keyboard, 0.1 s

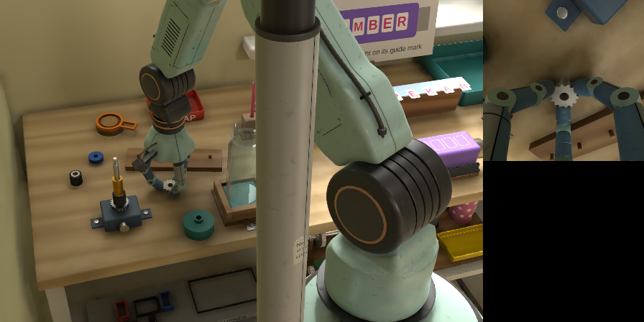R -99 872 918, 0 100 0, -48 0 88, 24, tips 0 -20 146, 18 10 146, -17 10 146. Base. Camera 889, 3 66 75, 100 -5 0

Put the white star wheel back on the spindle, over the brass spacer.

> a1 r8 x15
